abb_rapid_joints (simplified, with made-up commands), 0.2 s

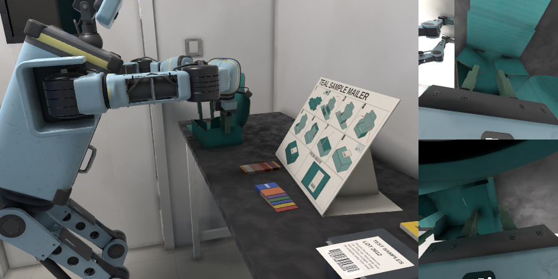R joints 119 5 -93 70 -85 79 -117, 561 45 904, 1 17 -99, 1 -99 -16, 43. L joints 115 49 -87 95 -83 82 -44, 541 241 905, -1 -22 -98, 100 2 -1, 41. Torso joints 387. Base. Camera 186 -1104 1235, 25 92 -30, 96 -27 -5
T_ROB_R: MoveAbsJ [119.0,5.2,-92.7,69.8,-84.6,79.1,-116.7], v10, fine, tool0;
T_ROB_R: g_MoveTo 42.7;
T_ROB_L: MoveAbsJ [115.0,49.4,-87.0,94.9,-82.7,81.9,-43.9], v10, fine, tool0;
T_ROB_L: g_MoveTo 40.9;
Set_torso [387.0];
Set_base [0.0,0.0,0.0];

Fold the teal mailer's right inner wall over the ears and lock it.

T_ROB_R: MoveAbsJ [119.6,0.9,-95.3,65.0,-85.4,82.9,-117.0], v100, fine, tool0;
T_ROB_L: MoveAbsJ [114.5,49.2,-87.4,94.5,-83.1,81.7,-44.1], v30, fine, tool0;
T_ROB_L: g_MoveTo 41.7;
Set_base [-0.1,0.0,0.0];
